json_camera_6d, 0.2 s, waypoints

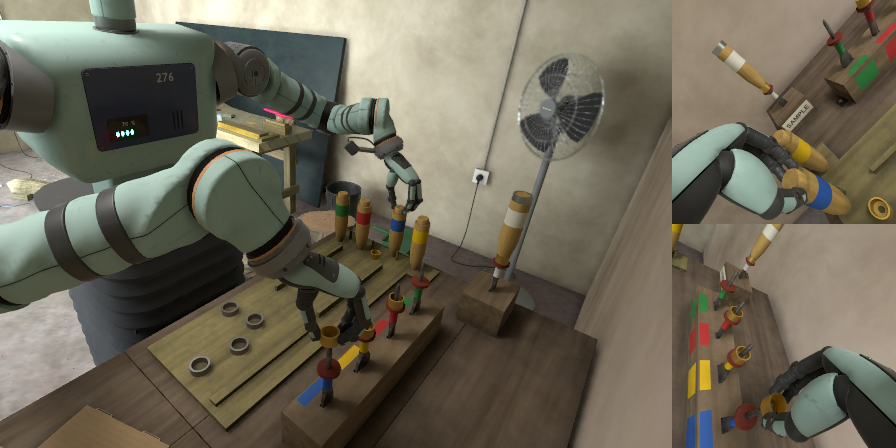R -7 122 431, -5 88 47, 100 4 4, 16, tips 11 25 105, 20 52 106, 6 53 105. L 141 -38 830, -4 88 48, -77 -33 54, 16, tips 13 -24 104, 20 -53 105, 5 -53 105. Base. Camera 491, 5 -87 -48
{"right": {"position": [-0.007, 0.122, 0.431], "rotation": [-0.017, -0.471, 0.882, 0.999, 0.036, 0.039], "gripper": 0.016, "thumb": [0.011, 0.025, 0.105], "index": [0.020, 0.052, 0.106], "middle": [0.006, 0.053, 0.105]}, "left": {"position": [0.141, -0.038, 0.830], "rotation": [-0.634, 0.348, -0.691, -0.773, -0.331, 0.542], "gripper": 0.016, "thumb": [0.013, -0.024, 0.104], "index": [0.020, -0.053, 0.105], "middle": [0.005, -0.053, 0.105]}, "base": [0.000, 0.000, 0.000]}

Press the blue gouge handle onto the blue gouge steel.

{"right": {"position": [-0.007, 0.125, 0.433], "rotation": [-0.015, -0.501, 0.865, 0.999, 0.033, 0.037], "gripper": 0.001, "thumb": [0.014, 0.037, 0.101], "index": [0.019, 0.044, 0.103], "middle": [0.005, 0.049, 0.103]}, "left": {"position": [0.141, -0.038, 0.830], "rotation": [-0.634, 0.348, -0.691, -0.773, -0.331, 0.542], "gripper": 0.001, "thumb": [0.015, -0.040, 0.099], "index": [0.019, -0.046, 0.103], "middle": [0.005, -0.046, 0.102]}, "base": [0.000, 0.000, 0.000]}
